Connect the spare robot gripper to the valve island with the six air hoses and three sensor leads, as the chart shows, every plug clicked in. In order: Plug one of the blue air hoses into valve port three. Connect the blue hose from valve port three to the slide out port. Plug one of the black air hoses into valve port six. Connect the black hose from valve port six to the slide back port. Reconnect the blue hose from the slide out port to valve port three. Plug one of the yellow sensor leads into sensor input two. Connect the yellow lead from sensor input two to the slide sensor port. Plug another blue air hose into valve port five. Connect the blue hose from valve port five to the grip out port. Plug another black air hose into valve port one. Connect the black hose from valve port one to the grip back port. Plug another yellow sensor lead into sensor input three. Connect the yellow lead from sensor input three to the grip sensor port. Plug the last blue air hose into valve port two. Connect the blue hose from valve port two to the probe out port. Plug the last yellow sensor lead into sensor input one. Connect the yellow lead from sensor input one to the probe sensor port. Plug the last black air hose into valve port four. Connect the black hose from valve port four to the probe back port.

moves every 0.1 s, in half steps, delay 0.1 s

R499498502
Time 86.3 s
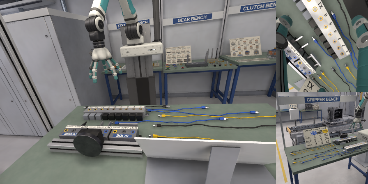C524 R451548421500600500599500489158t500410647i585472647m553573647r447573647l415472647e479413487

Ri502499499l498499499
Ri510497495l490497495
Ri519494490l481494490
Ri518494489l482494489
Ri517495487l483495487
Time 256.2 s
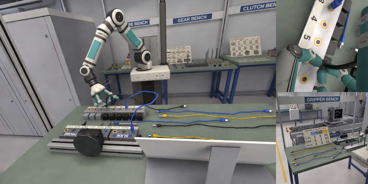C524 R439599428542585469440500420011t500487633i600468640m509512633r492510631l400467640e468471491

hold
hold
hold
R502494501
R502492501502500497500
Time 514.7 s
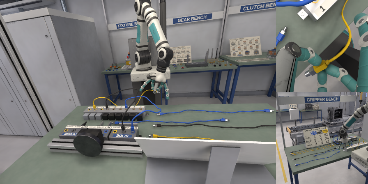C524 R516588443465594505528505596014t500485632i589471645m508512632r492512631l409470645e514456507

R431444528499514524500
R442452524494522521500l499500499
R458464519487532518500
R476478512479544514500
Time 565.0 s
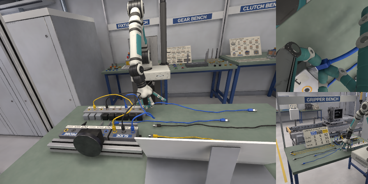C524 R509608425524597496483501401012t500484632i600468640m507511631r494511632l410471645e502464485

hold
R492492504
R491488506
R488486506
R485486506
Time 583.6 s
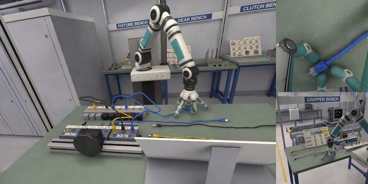C524 R570620421500600500475500597028t500479632i612464629m513518632r487518633l387463629e538476474

R499498502t500504500m497496500r503496500
Rt500504500m497496500r503496500
Rt500504500m497496500r503496500
Rt500499500m497496500r500500499
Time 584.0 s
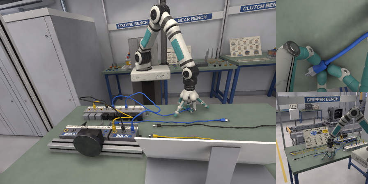C524 R570620421500600500475500597018t500483633i612464629m510513633r490514633l387463629e538476474

Rt500501500m500500499r501499499
Rt500504497i498500502m499498497r502497497l502501502
Rt500508495i495502505m497496496r504495496l505502504
Rt500506496i494502505m497496497r503495497l506502505
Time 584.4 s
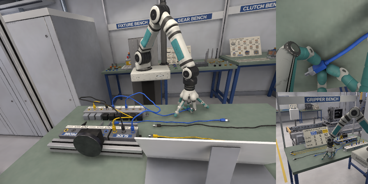C524 R570620421500600500475500597016t500484632i612464630m509513632r491513632l388464630e538476474

Ri494502505l506502505
Ri494502505m498496498l506502505
Ri494502505l506502505
Ri494502505l506502505
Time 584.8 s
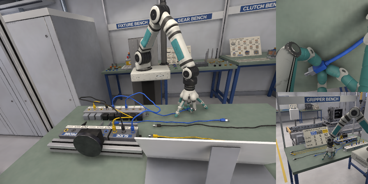C524 R570620421500600500475500597015t500484632i606466635m508512632r492512632l394466635e538476474

Ri494502505m498496497l506502504
Rt500504497i496501503l503501502
Rt500501499i500500499m499499499r501499499l501500500
Rt500499500i501500499m500501500r500501500l499500499
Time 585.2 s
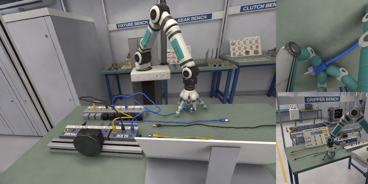C524 R570620421500600500475500597015t500484632i605466636m508512632r492512632l396466636e538476474

Rm501501500r499501500
Rt500499500i501500499m501501500r499501500
Rm501501500r499501500
Rt500498500m502502500r498502500
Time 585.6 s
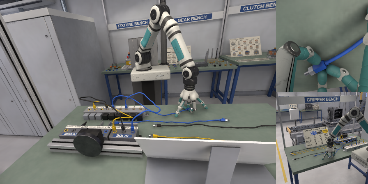C524 R570620421500600500475500597018t500482633i606466635m509514632r491514632l395466635e538476474

Ri502499499
Ri502499499m501501500r499501500
R503498502i498501502
R505498504i497501503
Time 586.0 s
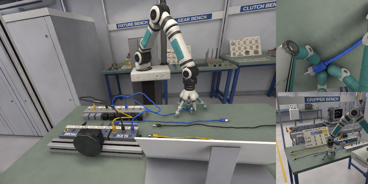C524 R571620421500600500475500597022t500481633i608465634m510515632r490515632l395466635e538476474

hold
R500500503l500500501
Ri499500500
Rt500502500i506498494m500499500r500499500l493498494
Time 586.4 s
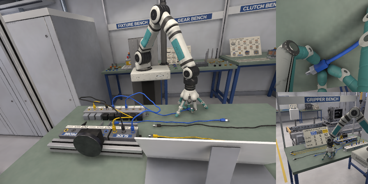C524 R571620422500600500475500597022t500481633i606466635m510515632r490515632l394466635e539476474

Rt500505500m498496500r502496500
hold
Rt500501500m499498500r503496500
Rt500502497m499498498r501499498l500499500
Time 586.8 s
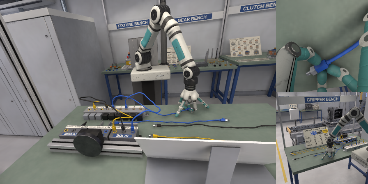C524 R571620422500600500475500597017t500484633i608465634m510513633r491513633l388464630e539476474

Rt500506495i501499499m497496496r502497496l505501504
Rt500508494i498500502m496494495r503495495l506502505
Ri496501504l506502505
Ri494502504l506502505
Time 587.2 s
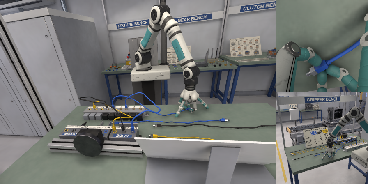C524 R571620422500600500475500597015t500485632i607465634m509513632r491513631l392465634e539476474

R499498502i494502505l506502505
Ri495502504l506502505
Rt500508495i496501503m497494496r503493496l506502505
R498494503t500510494m497493495r504493495l506502505
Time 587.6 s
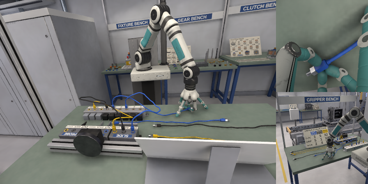C524 R571620421500600500475500597013t500485631i604467637m508512631r492512631l395466636e539476474

R496484502502500501500i496501503m497492495r503492495l505501504
R488470503502502504500t500510493m496491494
R478454506501504508500r503491494
R461440508502508514500
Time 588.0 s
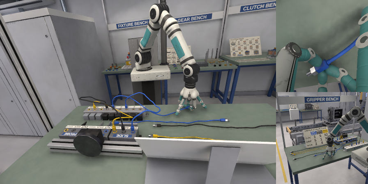C524 R569614422497600500477499597013t500486631i600468640m507512632r492512631l401468641e536473477

R446432509503510520500
R434430511503512525500
R432428511503512530500
R429428511503512530500
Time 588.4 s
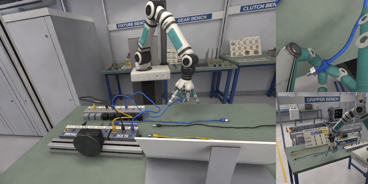C524 R556599424480598503485494599013t500486631i600468640m507512632r492512631l402468641e531467485

R429428511501514531500
R429428511501514531500m497491493
R430430510500514530500
R437440510495520526500
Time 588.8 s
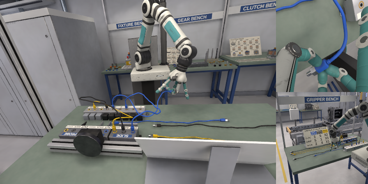C524 R540584426461592507497491600013t500486631i600468640m507512632r492512631l402468641e526463491

R447454507489528524500
R461472505481542518500
R473488502473554512500
R482500501468560509500
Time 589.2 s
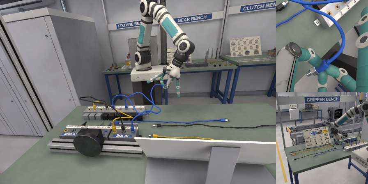C524 R531577427451587509527506596013t500486631i600468640m507512632r492512631l402468641e524461493

R486506502464562508500m498490493r502490494
R489506502464564508500
R489506502462564507500
R487506500462564507500
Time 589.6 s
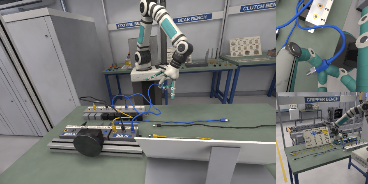C524 R529579427451586509566531568013t500486632i600468640m508512632r492512632l402468641e524461493

R487506500462564507500
R487508500464564505500
R487508500464564505500
R489506502464566505500
